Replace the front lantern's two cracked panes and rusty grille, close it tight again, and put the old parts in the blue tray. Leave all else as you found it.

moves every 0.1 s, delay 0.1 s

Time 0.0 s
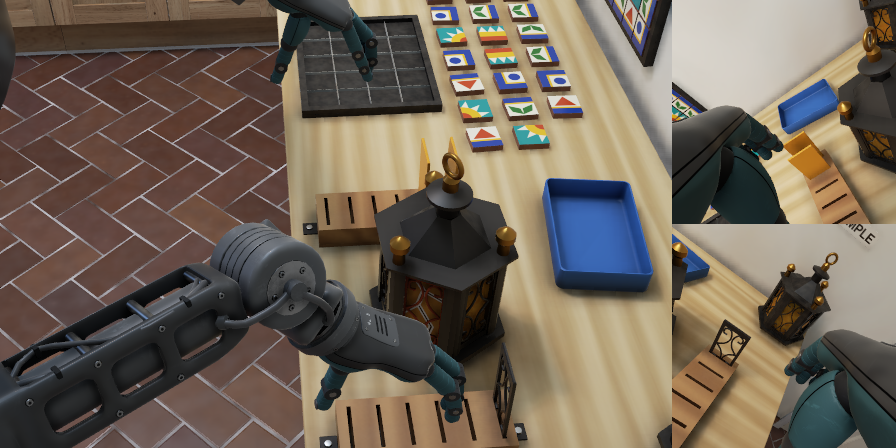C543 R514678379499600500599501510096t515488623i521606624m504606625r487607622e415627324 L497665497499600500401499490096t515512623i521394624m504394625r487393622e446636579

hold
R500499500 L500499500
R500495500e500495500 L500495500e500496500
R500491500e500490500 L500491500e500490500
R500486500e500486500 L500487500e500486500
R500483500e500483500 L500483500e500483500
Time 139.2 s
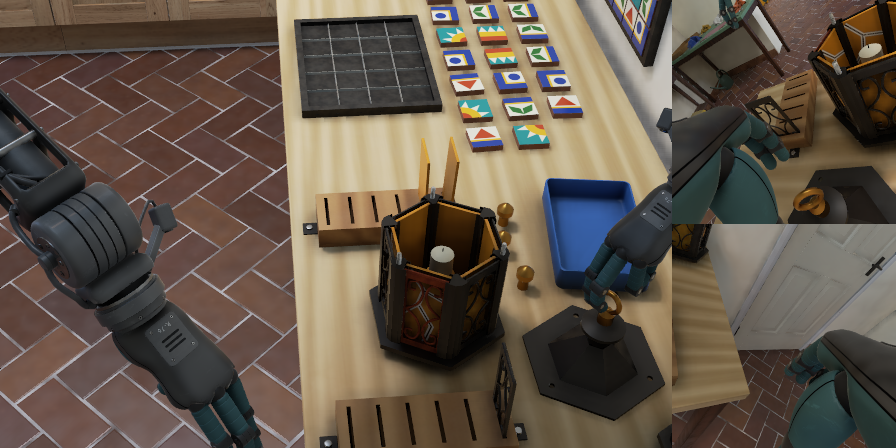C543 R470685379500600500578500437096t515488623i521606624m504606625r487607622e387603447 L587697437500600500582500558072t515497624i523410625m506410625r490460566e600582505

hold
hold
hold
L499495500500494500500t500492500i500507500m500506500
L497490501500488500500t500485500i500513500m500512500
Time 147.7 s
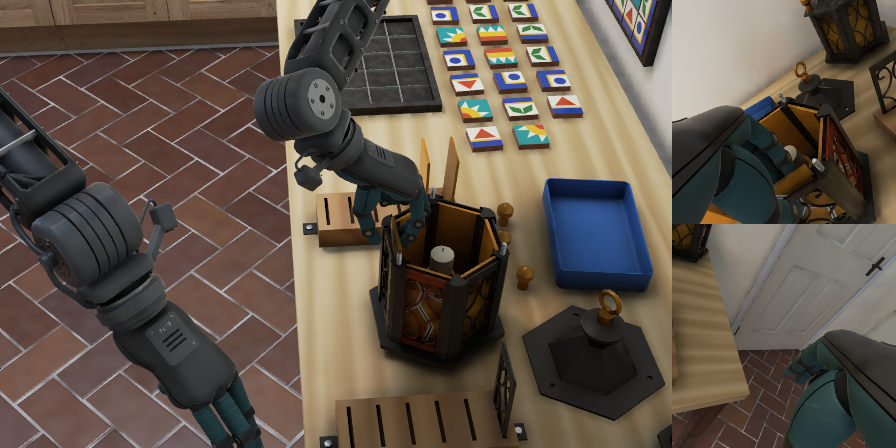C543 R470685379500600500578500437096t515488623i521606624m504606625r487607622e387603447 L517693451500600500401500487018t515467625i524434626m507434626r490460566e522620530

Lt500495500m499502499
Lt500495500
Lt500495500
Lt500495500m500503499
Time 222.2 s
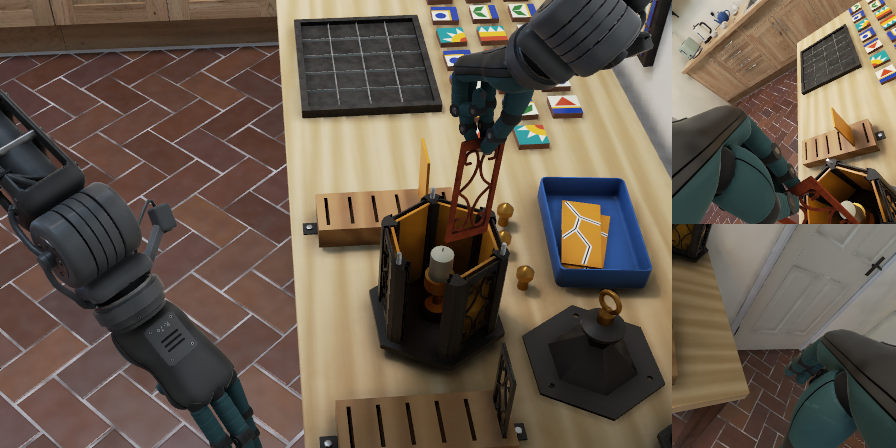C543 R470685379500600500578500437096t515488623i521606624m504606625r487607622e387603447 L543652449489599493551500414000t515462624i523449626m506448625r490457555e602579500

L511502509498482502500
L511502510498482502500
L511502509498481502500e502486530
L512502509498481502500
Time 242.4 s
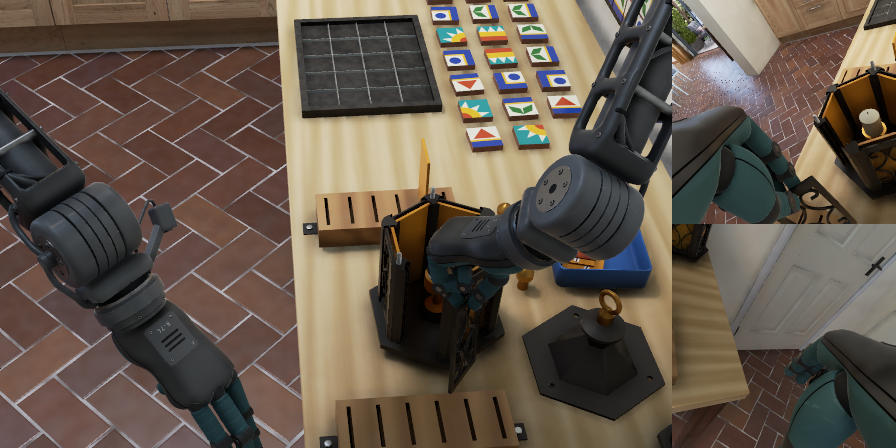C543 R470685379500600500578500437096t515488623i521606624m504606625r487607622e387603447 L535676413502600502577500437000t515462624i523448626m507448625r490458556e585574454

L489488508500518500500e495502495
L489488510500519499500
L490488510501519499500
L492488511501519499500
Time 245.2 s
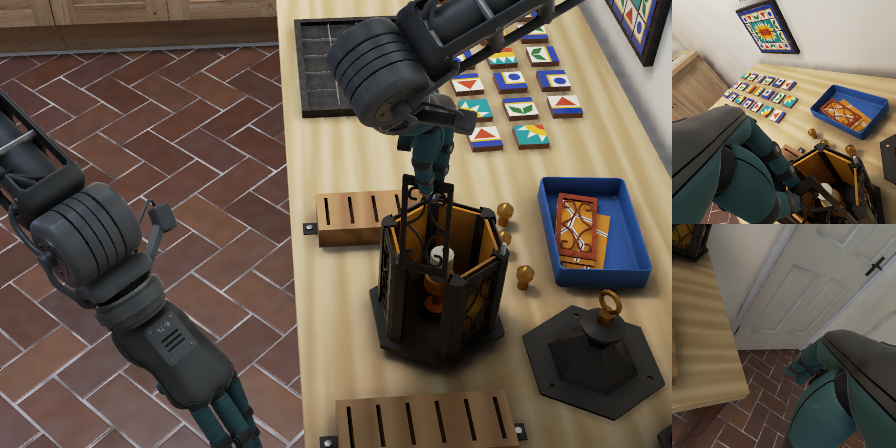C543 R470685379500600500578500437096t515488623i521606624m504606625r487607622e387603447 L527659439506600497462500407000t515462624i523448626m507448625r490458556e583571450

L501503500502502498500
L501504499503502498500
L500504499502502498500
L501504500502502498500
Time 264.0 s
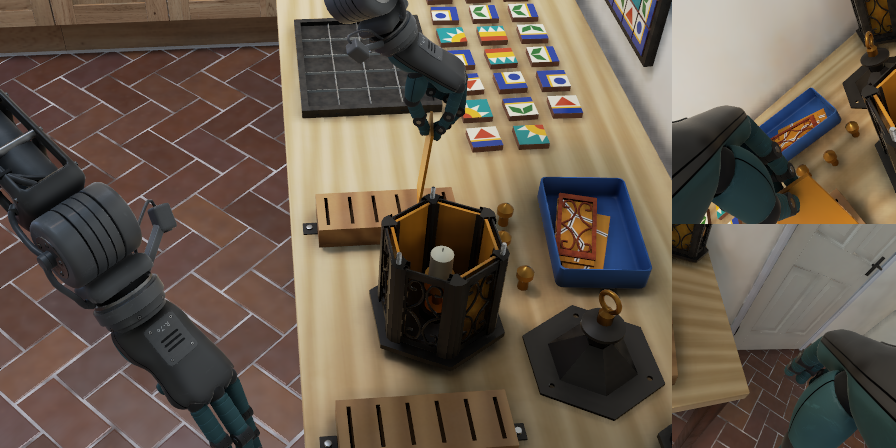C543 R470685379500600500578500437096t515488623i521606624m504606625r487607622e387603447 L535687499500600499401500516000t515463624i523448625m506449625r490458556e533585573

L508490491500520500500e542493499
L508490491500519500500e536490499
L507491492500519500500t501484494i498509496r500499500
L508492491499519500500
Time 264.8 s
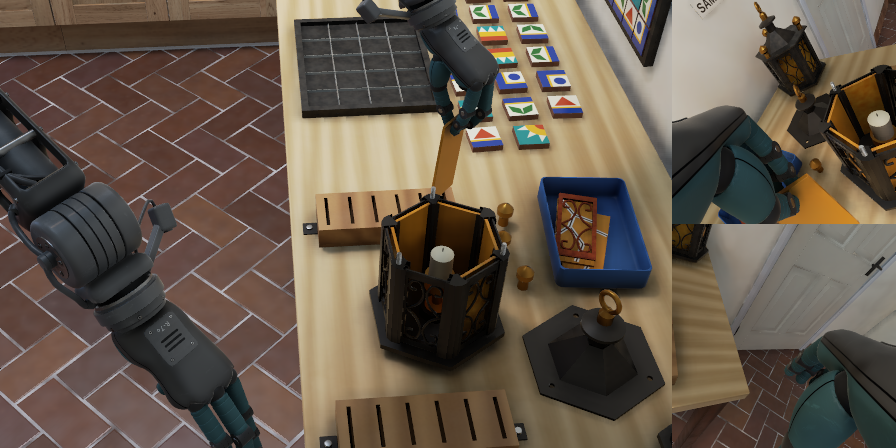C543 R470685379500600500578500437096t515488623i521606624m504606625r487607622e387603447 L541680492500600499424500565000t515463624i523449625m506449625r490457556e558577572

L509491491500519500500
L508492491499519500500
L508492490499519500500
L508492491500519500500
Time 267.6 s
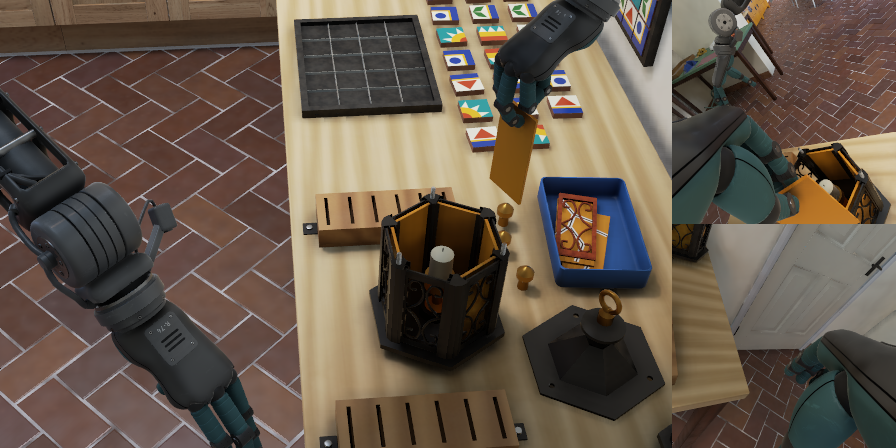C543 R470685379500600500578500437096t515488623i521606624m504606625r487607622e387603447 L554655464498600503585500553000t514463624i523449625m506449625r490457556e593563550

L495491489500519500500
L493491490501520500500
L493491491501520500500
L493491491500519500500
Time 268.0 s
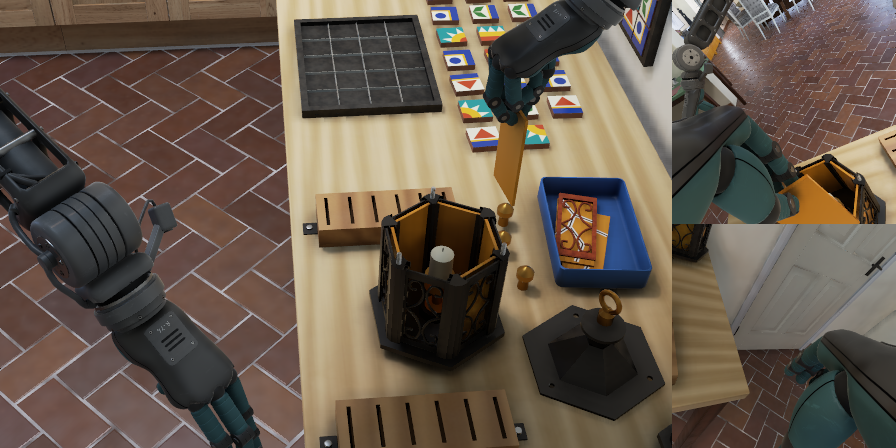C543 R470685379500600500578500437096t515488623i521606624m504606625r487607622e387603447 L551650459499600504598500521000t514463624i523449625m506449625r490457556e595574541

L492491492500519500500
L491491491501519500500
L491491491501519500500
L491492491500519500500
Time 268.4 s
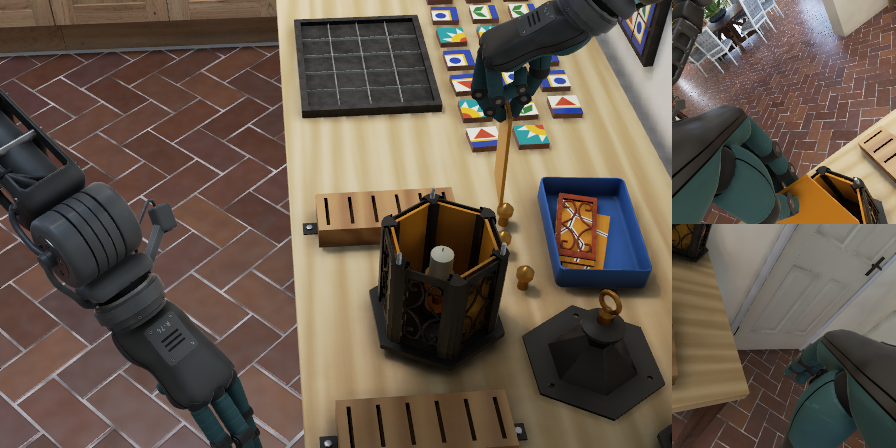C543 R470685379500600500578500437096t515488623i521606624m504606625r487607622e387603447 L548647456500600505600501496000t514463624i523449625m506449625r490457556e595579534

L491492492500519500500
L490492492501519499500
L490493492501519499500e502510469
L489493492500520500500e502506469
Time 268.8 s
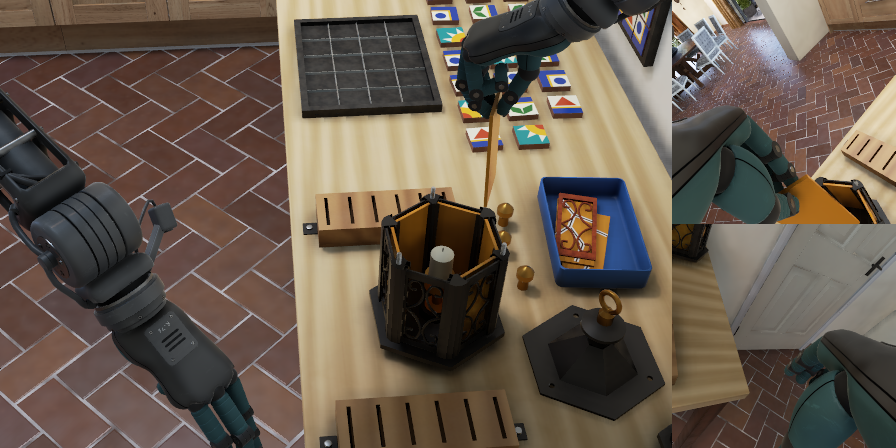C543 R470685379500600500578500437096t515488623i521606624m504606625r487607622e387603447 L544643453501600505595500468000t514463624i523449625m506449625r490457556e595586523

L490493492500520500500
L489495491501519500500
L489496491501518499500
L492496494500513499500
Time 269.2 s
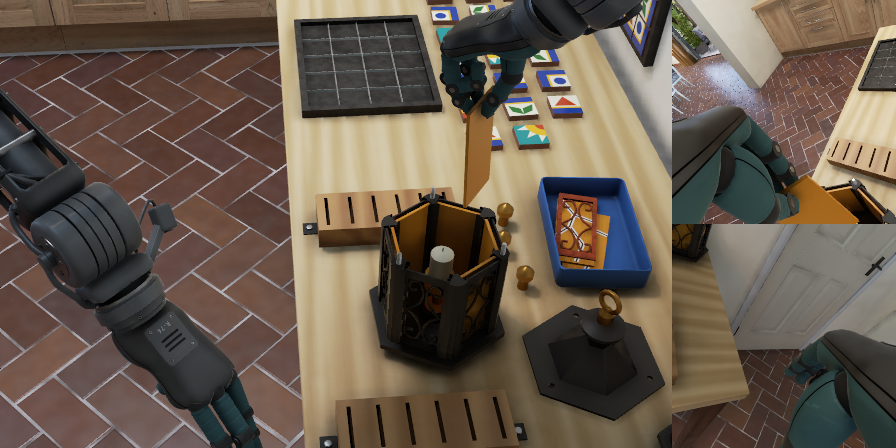C543 R470685379500600500578500437096t515488623i521606624m504606625r487607622e387603447 L539641448503600505579500439000t514463624i523449625m506449625r490457556e595590506

L497498498500506500500
hold
hold
L494500496500508500500
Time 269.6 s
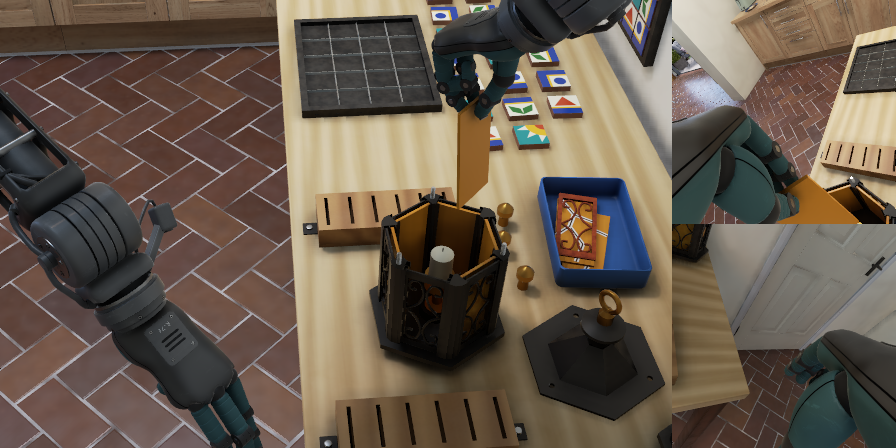C543 R470685379500600500578500437096t515488623i521606624m504606625r487607622e387603447 L538640448503600505576500435000t514463624i523449625m506449625r490457556e594591504

L490499493500516500500e499500472
L488500490500519500500e502492464
L490502491500519499500e503487462
L489505492500520499500t501484494i498508497e502485462
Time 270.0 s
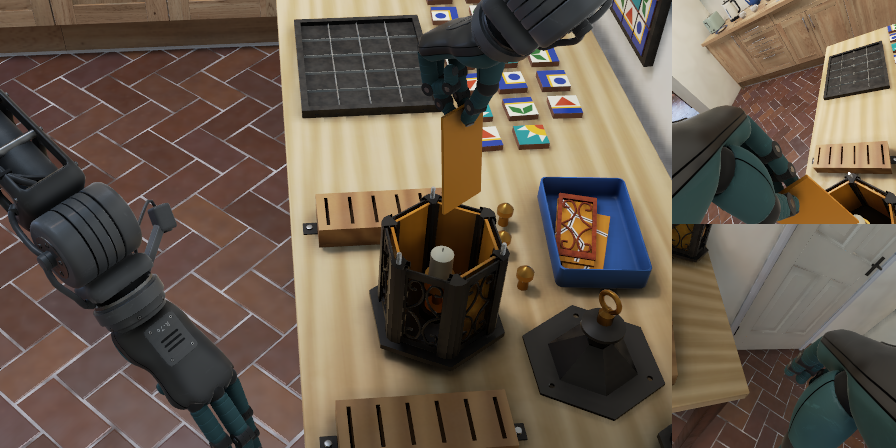C543 R470685379500600500578500437096t515488623i521606624m504606625r487607622e387603447 L534640445504600504559500419000t514463624i523449625m506449625r490457556e594590494

L490507493500520500500e500483463
L492509494500519500500e497485467
L494511495500519500500e495488470
L494512496500519500500e493490472
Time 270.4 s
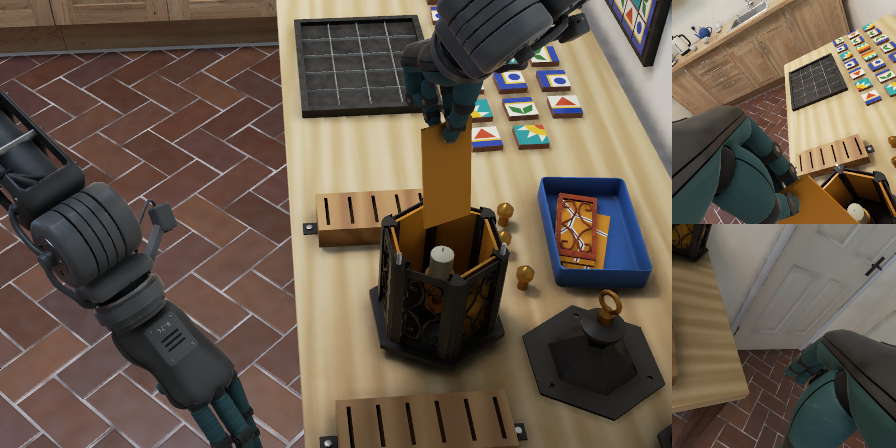C543 R470685379500600500578500437096t515488623i521606624m504606625r487607622e387603447 L531644442506600502533500406000t514463624i523449625m506449625r490457556e594583478

L495513497500519500500e492492475
L496514497500519500500e491491475
L497514498500519499500e491492477
L498513498500519499500e490496481
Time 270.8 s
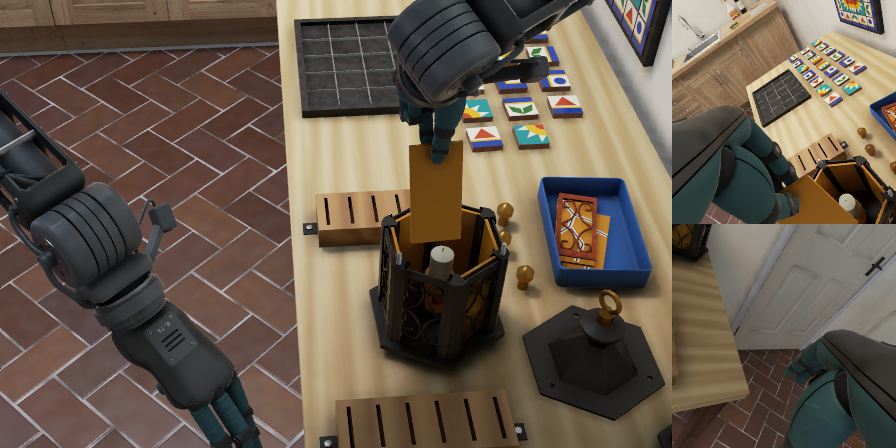C543 R470685379500600500578500437096t515488623i521606624m504606625r487607622e387603447 L529650440506600501505500400000t514463624i523449625m506449625r490457556e591579467

L499514499500519500500
L499514500500519500500
L499513500500517500500
L499511500500514500500
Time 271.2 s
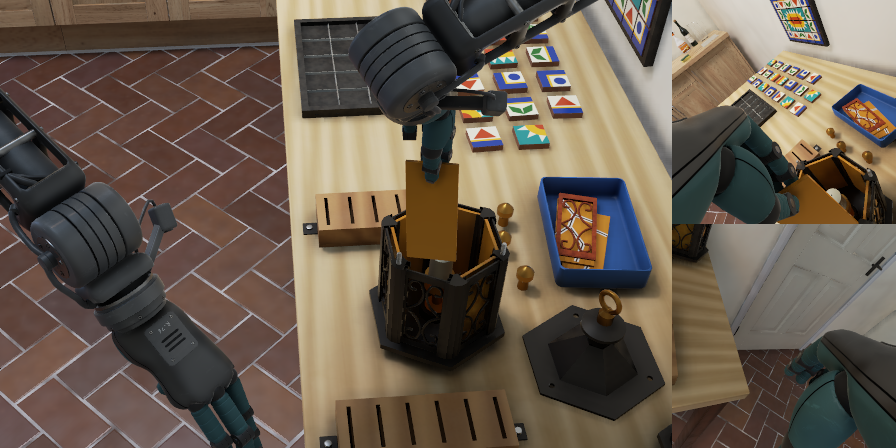C543 R470685379500600500578500437096t515488623i521606624m504606625r487607622e387603447 L528656440507600499476501403000t514463624i523449625m506449625r490457556e587579460

L500509500500511500500
L500507500500507500500
L500504500500504500500
hold
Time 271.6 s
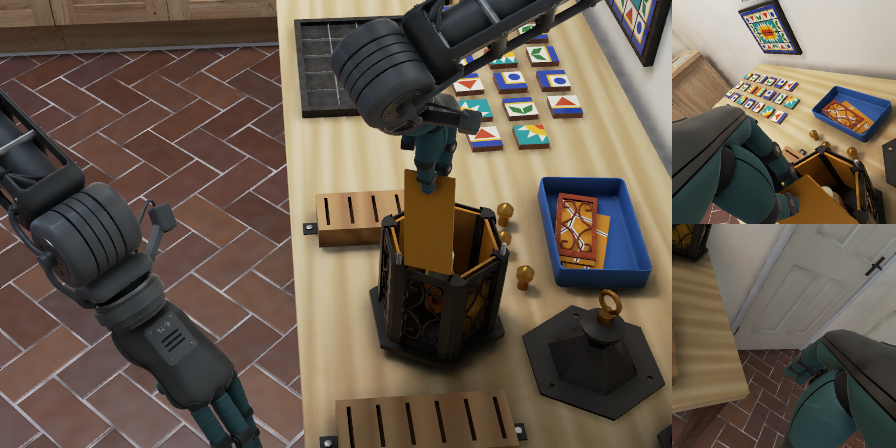C543 R470685379500600500578500437096t515488623i521606624m504606625r487607622e387603447 L528660440506600498463501407000t514463624i523449625m506449625r490457556e584580457

L500500500
hold
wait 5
L501501501
L502503502501500499500
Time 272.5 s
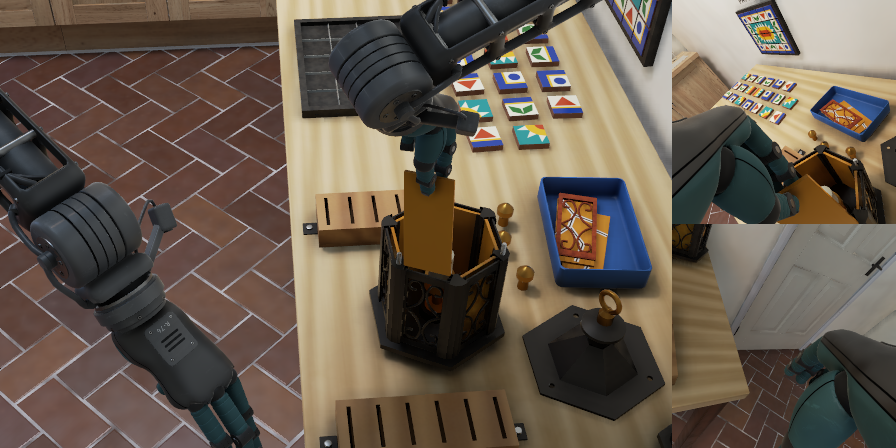C543 R470685379500600500578500437096t515488623i521606624m504606625r487607622e387603447 L528660440506600498462500407000t514463624i523449625m506449625r490457556e584580457

L502503502503500499500
L502503501503499499500
L502504501502499499500
L501504501502500499500
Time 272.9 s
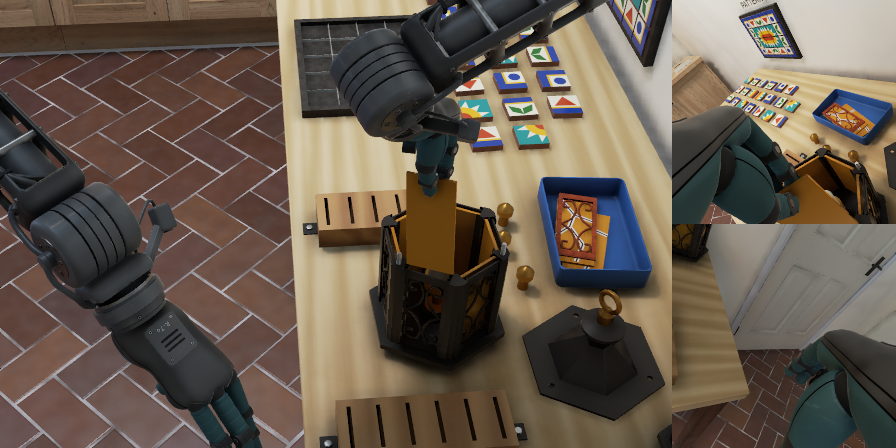C543 R470685379500600500578500437096t515488623i521606624m504606625r487607622e387603447 L529661441507600501463504407000t514463624i523449625m506449625r490457556e583580457

L500503500502500500500
L500502500
L500503500501500500500
L499503500
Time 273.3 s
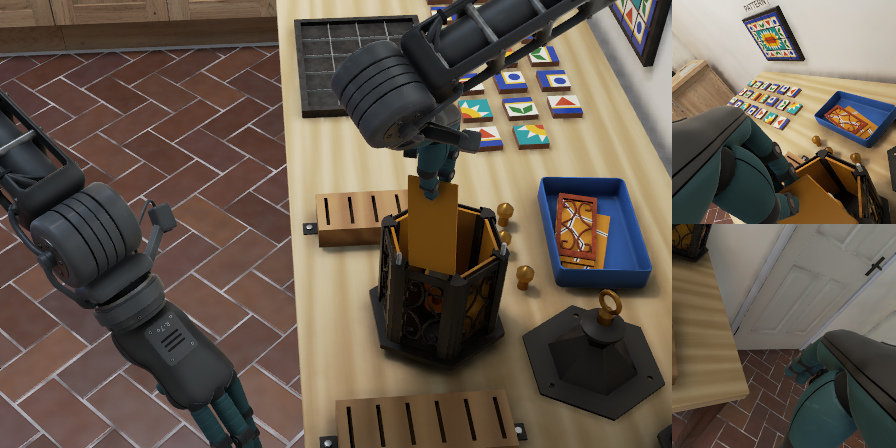C543 R470685379500600500578500437096t515488623i521606624m504606625r487607622e387603447 L529663441508600503463506407000t514463624i523449625m506449625r490457556e583581457

L496502501
L496502502
L498503501
L500504500
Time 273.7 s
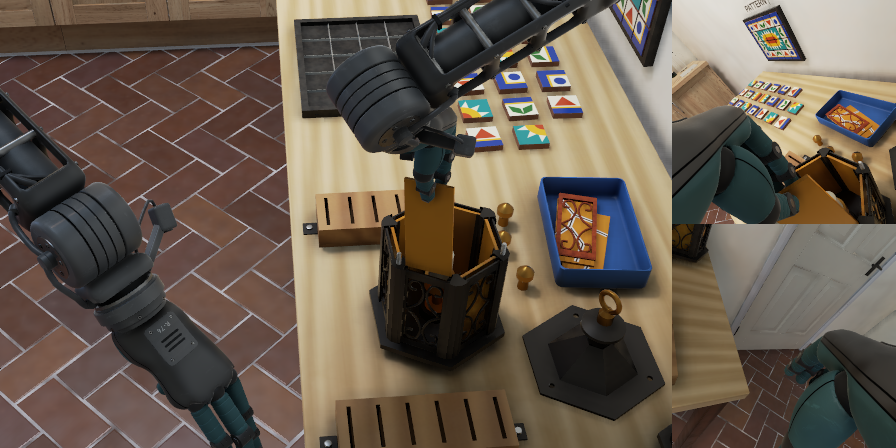C543 R470685379500600500578500437096t515488623i521606624m504606625r487607622e387603447 L528664441508600504463507407000t514463624i523449625m506449625r490457556e581582456

L500504500
L500503500
hold
hold
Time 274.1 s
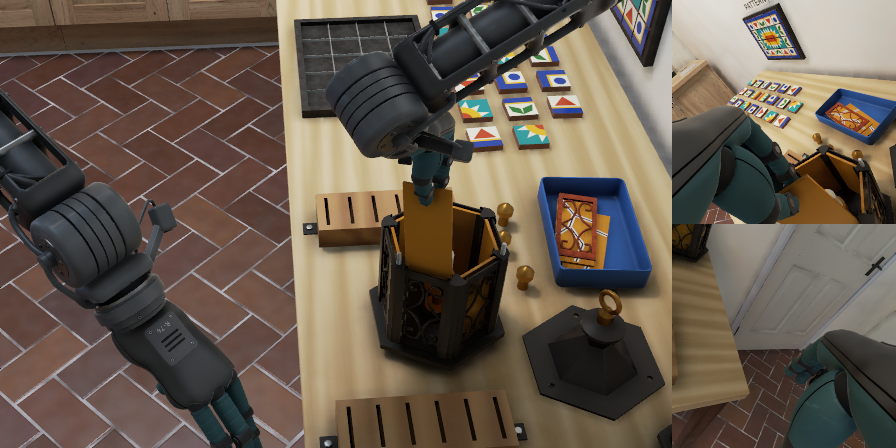C543 R470685379500600500578500437096t515488623i521606624m504606625r487607622e387603447 L528665441508600504463507407000t514463624i523449625m506449625r490457556e581583456

hold
L502502498500500501500
L504504497501500503500
L506506497502500504500
L506508498502500504500
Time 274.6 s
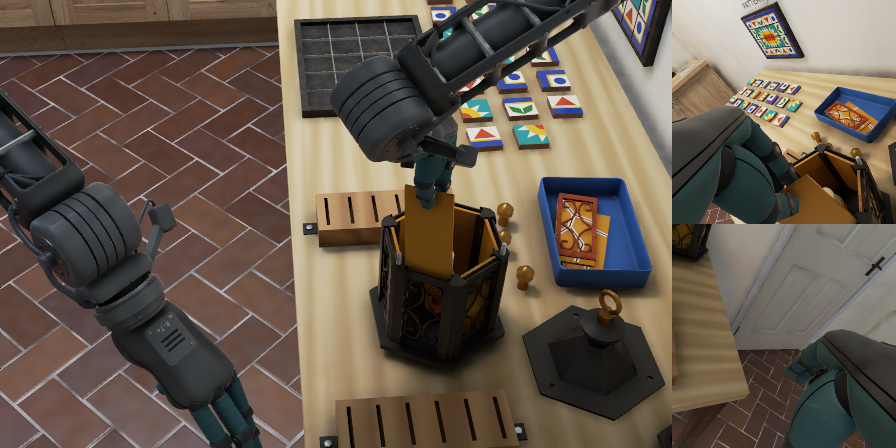C543 R470685379500600500578500437096t515488623i521606624m504606625r487607622e387603447 L529667441505600505463507407000t514463624i523449625m506449625r490457556e582583457

L504511499501500503500
L502515499
L501522500
L500527500
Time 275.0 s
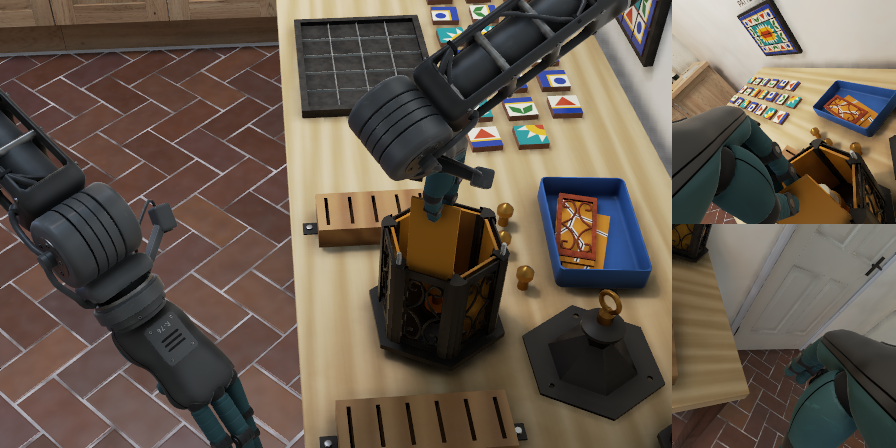C543 R470685379500600500578500437096t515488623i521606624m504606625r487607622e387603447 L531671440502600507463507408000t514463624i523449625m506449625r490457556e581584458

L500530500
L500531499
L500529499
L499524499
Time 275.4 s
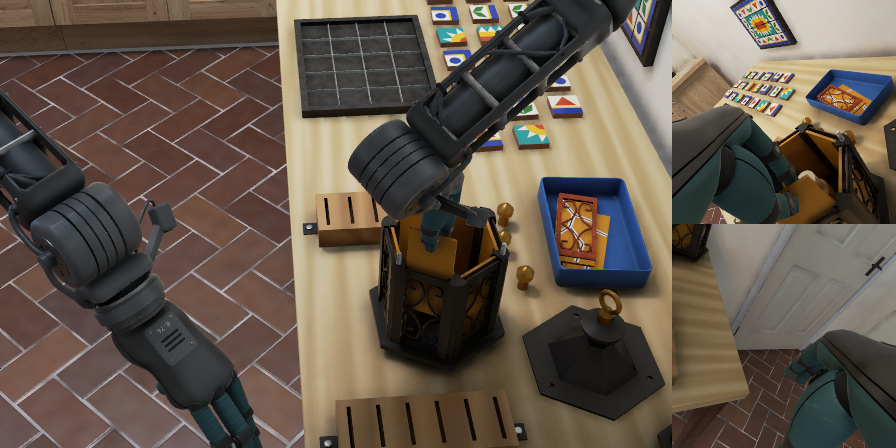C543 R470685379500600500578500437096t515488623i521606624m504606625r487607622e387603447 L531684440502600507463507408000t514463624i523449625m506449625r490457556e576590458

L499517499
L499510498
L500505498
hold
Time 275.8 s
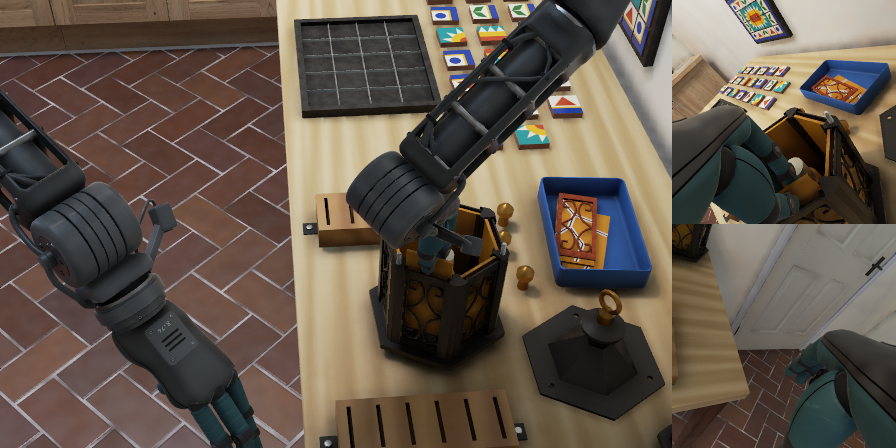C543 R470685379500600500578500437096t515488623i521606624m504606625r487607622e387603447 L531692440502600507462507408000t514462624i524448626m506448625r490457556e572594458

Lt500485494i498510496m500509495
hold
Lt499504500i499500500m499500500
Lt500508500i499500500m499500500
